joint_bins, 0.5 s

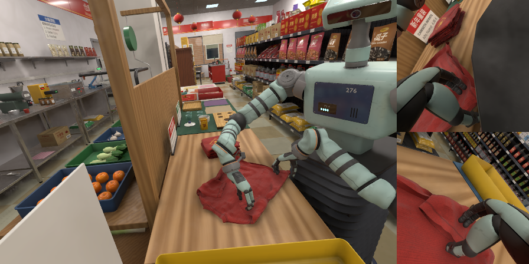R joints 53 32 -47 82 102 -74 -21, 500 -41 839, -2 5 -100, 11 99 5, 40, tips 13 13 105, 18 66 105, 4 66 105. L joints 37 15 -68 125 51 -102 58, 247 -83 836, -1 4 -100, -44 90 4, 46, tips 13 -10 105, 18 -68 105, 3 -69 105. Torso joints 254. Base. Camera 840 373 1333, -39 -84 -37, -89 45 -10

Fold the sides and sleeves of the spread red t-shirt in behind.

128 128 126 130 124 128 131 96 128 132 128 128 124 128 128 124 128 127 130 127 128 124 134 124 115 128 123 128 128 132 128 128 132 128 128 128 128 128
